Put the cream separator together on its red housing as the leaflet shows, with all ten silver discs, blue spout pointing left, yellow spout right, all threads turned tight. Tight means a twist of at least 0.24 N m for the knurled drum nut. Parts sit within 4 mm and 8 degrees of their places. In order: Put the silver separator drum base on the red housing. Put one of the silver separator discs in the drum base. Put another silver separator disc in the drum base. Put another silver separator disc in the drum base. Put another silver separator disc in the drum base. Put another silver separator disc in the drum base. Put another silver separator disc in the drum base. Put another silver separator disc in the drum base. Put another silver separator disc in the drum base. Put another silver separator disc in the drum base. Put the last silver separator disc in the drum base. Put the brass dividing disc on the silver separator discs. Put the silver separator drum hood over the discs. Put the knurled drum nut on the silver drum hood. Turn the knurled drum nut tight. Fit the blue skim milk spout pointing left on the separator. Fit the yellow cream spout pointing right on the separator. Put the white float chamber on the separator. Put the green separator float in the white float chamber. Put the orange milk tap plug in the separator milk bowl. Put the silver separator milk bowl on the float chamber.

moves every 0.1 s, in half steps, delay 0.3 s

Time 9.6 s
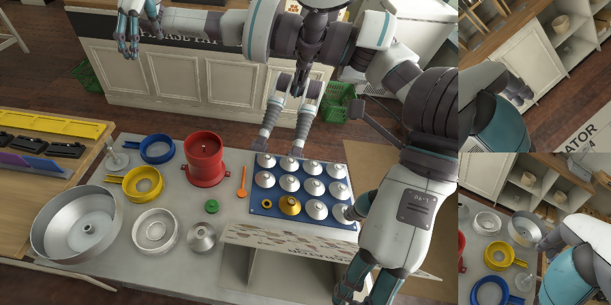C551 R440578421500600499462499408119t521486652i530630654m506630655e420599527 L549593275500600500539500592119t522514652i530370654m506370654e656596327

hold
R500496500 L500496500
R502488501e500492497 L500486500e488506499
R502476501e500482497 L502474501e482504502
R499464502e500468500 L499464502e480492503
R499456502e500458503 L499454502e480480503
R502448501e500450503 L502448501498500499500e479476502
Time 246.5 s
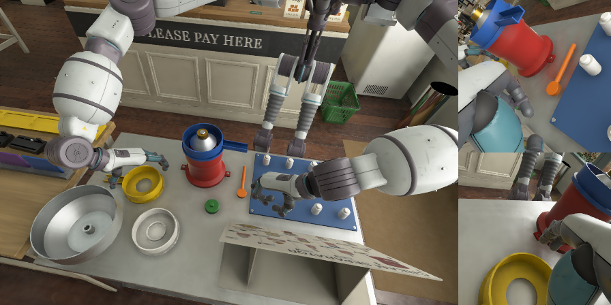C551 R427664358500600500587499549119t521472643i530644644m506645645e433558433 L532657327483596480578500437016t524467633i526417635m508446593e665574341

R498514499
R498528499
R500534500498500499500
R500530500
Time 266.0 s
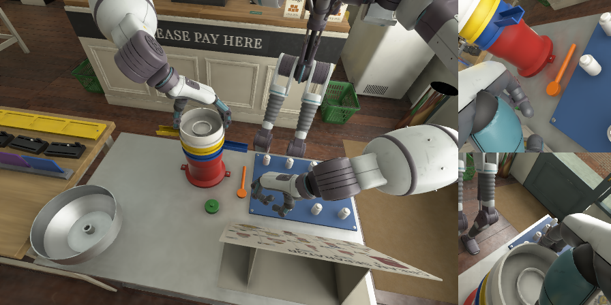C551 R482616376500600500599500516119t521485651i530633651m506633654e419530467 L532657327483597480578500438016t524467633i526417635m508446593e665574341

R498476499i499500500 L398502516513470492500e406494480
R500450500t500500501i500501499m500501499 L391504518515466493500e398498484
R498432499500502500500t500500501i500502499m500501499 L394504518513466495500e399502490
R489436492500510500500t500497499i500505497m500504497 L405506516513466495500e410504495
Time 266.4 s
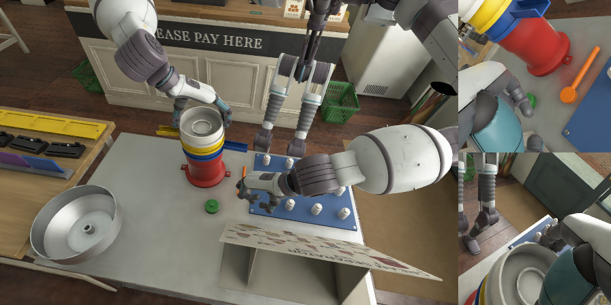C551 R482614376500600500599500516119t522483650i530634651m506634654e419529467 L517658330491598485587500451016t524467633i526417635m508446593e650574338

R476454483500520500500t500492496i500509495m500506496 L416510514514468498500e421506500
R460472474501528498500t500492495i500511493m500508494 L429522511513472499500
R448486463501534498500t500492494i500510493m500507494 L445532508508478499500
R436498455500538500500t500496497i500505496m500504497 L469540505504488501500
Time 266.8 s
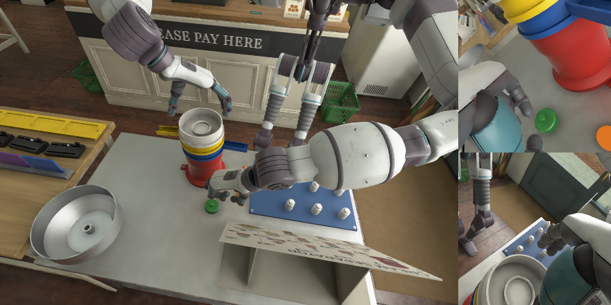C551 R479601374500600500600500508119t522480650i530639647m506638651e419524470 L496659334498600495596500474016t524467633i526417635m508446593e630575337

R428504449499538502500t500499499i500501500m500501500 L490536500502494501500
R427510448497536500500i500498502m500498502 L503524500
R428516449497536500500
R430522450499538502500i500497502e501502496
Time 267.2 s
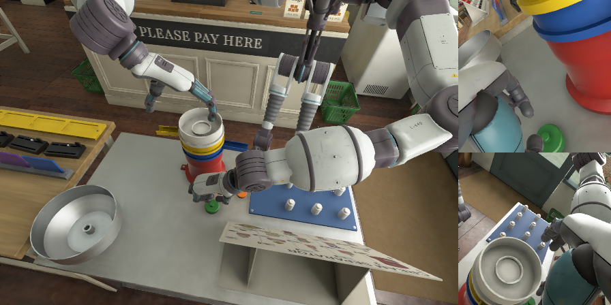C551 R464600364501600501598500478119t522473645i530648642m506644646e419525472 L488667336500600500599501484016t524467633i526417635m508446593e622579339

R432526451499538502500i500497502e501502491
R432530451499538502500t501500500i500497502e501506491
R432534451499536502500t500500499i500497502e502510487
R430536450496536502500e503508482
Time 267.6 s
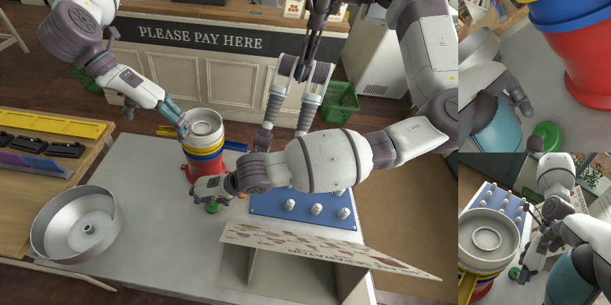C551 R449605353501600501588499452119t522474645i530644645m506642648e419526470 L489667336499600500599501484016t524467633i526417635m508446593e623580339

R430540453496538502500t499500500e502514484
R430536450499538502500e504514481
R430534450499538502500e506512475
R432538451498538503500e506510470
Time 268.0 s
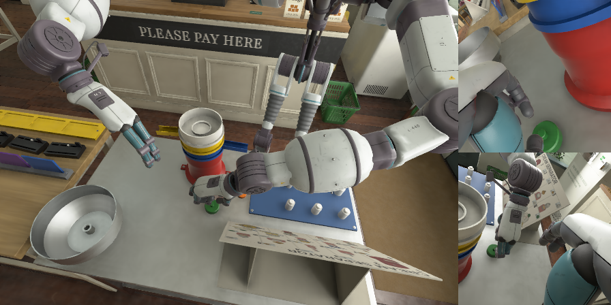C551 R434613343502600501571499430119t521474645i530642646m506642648e419529466 L489667336499600500599501484016t524467633i526417635m508446593e623580339

R432536451498538503500e508510469
R432538451498536503500e511510461
R430536450498538503500e512512459
R433536450498538503500
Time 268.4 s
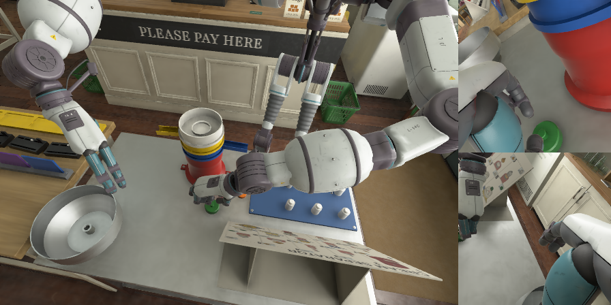C551 R420619334502600501552500415119t521474645i530642646m506642648e421531459 L489667336499600500599501484016t524467633i526417635m508446593e623580339

R434540451499538502500 L500502500
R439534454498538503500
R447534460498536503500
R453540466498532503500
